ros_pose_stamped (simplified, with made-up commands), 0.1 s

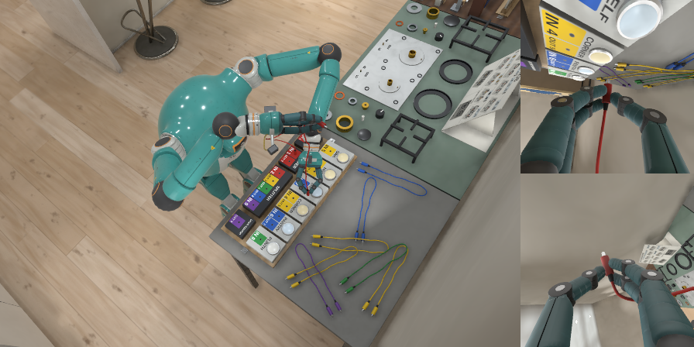R 567 -15 625, 74 66 -11, -28 15 -95, 3, tips 0 -10 145, 12 10 147, -12 9 146. L 514 2 122, 40 -72 -57, 86 50 -3, 4, tips 0 12 145, 12 -8 146, -12 -10 147. Base. Camera 924 -509 1475, -39 30 -87, 77 62 -13
right_pose: {position: {x: 0.5675, y: -0.0150, z: 0.6245}, orientation: {x: -0.627, y: 0.404, z: -0.180, w: 0.642}}
right_gripper: {position: 0.0028}
right_thumb: {thumb_x: 0.0000, thumb_y: -0.0103, thumb_z: 0.1447}
right_index: {index_x: 0.0115, index_y: 0.0101, index_z: 0.1472}
right_middle: {middle_x: -0.0115, middle_y: 0.0090, middle_z: 0.1461}
left_pose: {position: {x: 0.5140, y: 0.0019, z: 0.1222}, orientation: {x: 0.435, y: 0.772, z: -0.242, w: 0.395}}
left_gripper: {position: 0.0038}
left_thumb: {thumb_x: 0.0000, thumb_y: 0.0116, thumb_z: 0.1453}
left_index: {index_x: 0.0115, index_y: -0.0084, index_z: 0.1458}
left_middle: {middle_x: -0.0115, middle_y: -0.0102, middle_z: 0.1466}
base: {forward: 0.0000, left: 0.0000, turn_left: 0.000}

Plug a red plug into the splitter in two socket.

right_pose: {position: {x: 0.5617, y: -0.0169, z: 0.6154}, orientation: {x: -0.630, y: 0.409, z: -0.163, w: 0.639}}
right_gripper: {position: 0.0000}
right_thumb: {thumb_x: 0.0000, thumb_y: 0.0054, thumb_z: 0.1369}
right_index: {index_x: 0.0115, index_y: -0.0047, index_z: 0.1410}
right_middle: {middle_x: -0.0115, middle_y: -0.0029, middle_z: 0.1411}
left_pose: {position: {x: 0.5113, y: 0.0031, z: 0.1232}, orientation: {x: 0.438, y: 0.770, z: -0.244, w: 0.394}}
left_gripper: {position: 0.0000}
left_thumb: {thumb_x: 0.0000, thumb_y: -0.0055, thumb_z: 0.1369}
left_index: {index_x: 0.0115, index_y: 0.0030, index_z: 0.1406}
left_middle: {middle_x: -0.0115, middle_y: 0.0033, middle_z: 0.1407}
